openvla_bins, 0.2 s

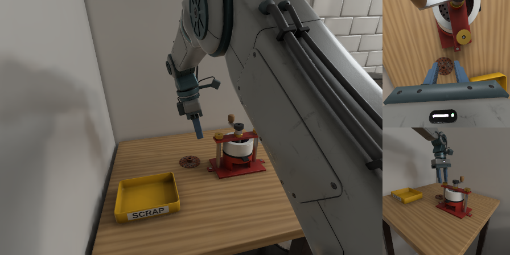R 25 15 659, 25 88 41, 8 40 -91, 36. Camera 407, -4 -91 -41

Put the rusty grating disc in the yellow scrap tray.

111 156 145 130 73 89 83
